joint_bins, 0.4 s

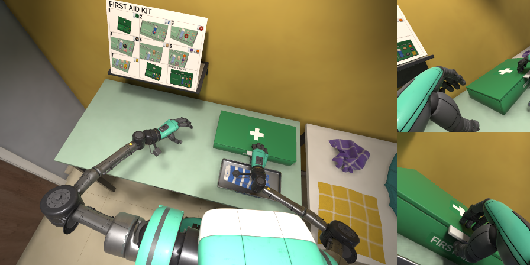R joints 50 43 -79 112 -24 -66 91, 545 -89 72, 60 1 -80, 80 1 60, 35, tips 15 23 124, 21 73 125, 4 73 125, -13 74 121, -27 76 109. L joints 70 91 -83 111 -7 22 104, 489 265 194, 29 -58 -77, -75 36 -55, 73, tips 15 -2 125, 21 -90 125, 4 -90 125, -13 -92 122, -28 -92 108. Torso joints 270. Base. Camera 60 136 1019, 48 7 -87, 24 -97 5

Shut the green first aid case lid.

130 127 123 124 126 129 133 98 128 128 128 128 128 128 128 128 128 128 128 128 128 128 128 128 127 128 127 127 128 129 194 128 128 128 128 128 128 128 128 128 128 128 128 128 128 128 128 128 128 128
